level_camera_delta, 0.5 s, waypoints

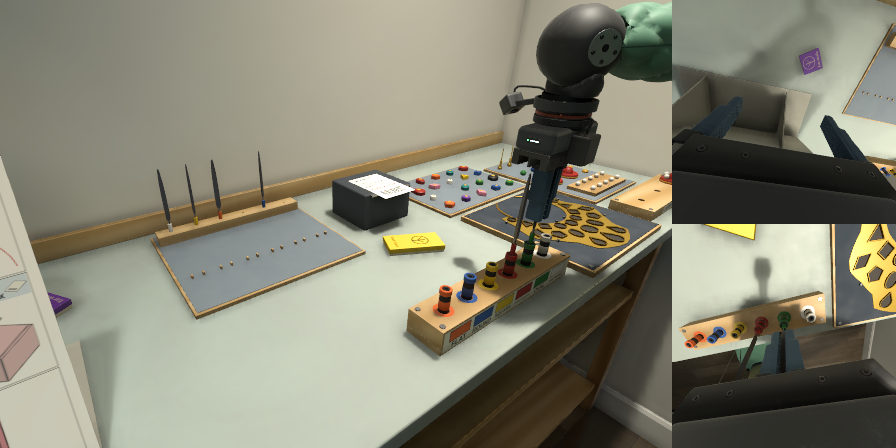R 282 225 493, 0 100 0, 81 0 58, 6. L -426 111 336, 0 100 0, 81 0 58, 110. Base. Camera 349, 0 45 90, 100 1 0

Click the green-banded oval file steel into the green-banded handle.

R501503500500500500520 L500500500 B500500500
